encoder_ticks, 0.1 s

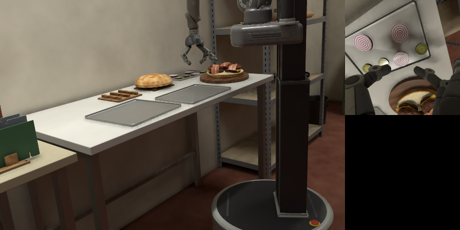R joints 38 57 -30 85 21 55 56, 398 -526 929, 1 0 -100, -88 -48 -1, 56, tips 0 -40 164, 30 124 157, 0 38 166, -30 125 157. Torso joints 883. Base. Camera 135 1706 1252, 18 -94 -28, -98 -17 -8
2476,2699,1710,3018,2286,2670,2689,56,0,-40,164,30,124,157,0,38,166,-30,125,157,883,0,0,2048

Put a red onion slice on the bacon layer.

2476,2701,1711,3017,2288,2668,2689,56,0,-41,164,30,124,157,0,38,167,-30,125,156,883,0,0,2048
